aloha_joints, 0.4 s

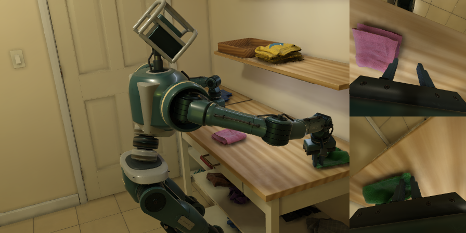R joints 74 48 -88 73 91 -64 -49, 568 -292 797, 16 22 -96, -94 32 -8, 15. L joints 53 60 -59 119 74 -95 59, 387 252 849, 1 -4 -100, -10 99 -4, 49. Torso joints 347. Base. Camera -376 -1358 1524, 30 89 -33, 93 -35 -9
[0.920, 1.043, -1.029, 2.082, 1.296, -1.650, 1.035, 0.45, 1.296, 0.844, -1.535, 1.282, 1.591, -1.115, -0.853, 0.13, 0.347, 0.000, 0.000, 0.000]

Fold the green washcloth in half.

[0.921, 1.042, -1.029, 2.080, 1.296, -1.652, 1.034, 0.45, 1.289, 0.832, -1.533, 1.254, 1.594, -1.109, -0.870, 0.08, 0.347, 0.000, 0.000, 0.000]
